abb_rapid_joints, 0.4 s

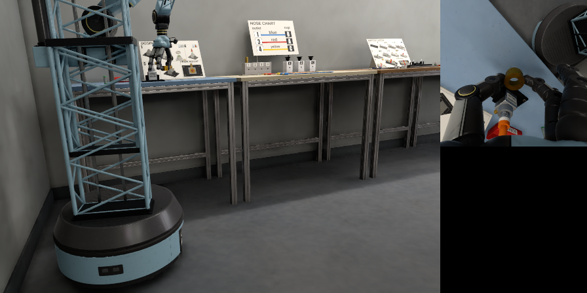R joints 89 47 75 129 -59 54 -121, 479 -251 948, 0 0 -100, -81 58 0, 32, tips 0 -27 175, 30 94 176, 0 28 177, -30 95 176. Torso joints 501. Base. Camera -1528 -344 922, 97 -11 -24, -12 -99 -4
MoveAbsJ [89.3,46.7,74.5,128.6,-59.2,54.3,-121.4], vmax, fine, tool0;
g_MoveTo 32.0;
Set_thumb [0.0,-27.4,175.0];
Set_index [30.3,94.0,176.2];
Set_middle [0.0,27.9,177.3];
Set_ring [-30.3,94.5,176.5];
Set_torso [500.8];
Set_base [0.0,0.0,0.0];

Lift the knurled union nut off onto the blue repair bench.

MoveAbsJ [84.9,47.5,66.0,129.8,-64.1,48.4,-108.8], vmax, fine, tool0;
g_MoveTo 17.0;
Set_thumb [0.0,-0.3,163.8];
Set_middle [0.0,-13.4,158.0];
Set_ring [-30.3,94.2,176.6];
